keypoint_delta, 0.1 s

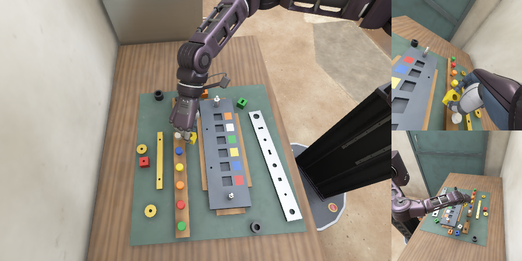R -30 502 249, 4 99 -10, -36 -8 -93, 11, tips 13 24 105, 13 57 105, 5 38 53, -8 35 47, -18 35 43. Base. Camera 599, -3 89 46, 100 3 0

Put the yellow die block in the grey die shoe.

R531502492501499486515500505t501512497i501489497m500500500r500500500l500500500 B500500500
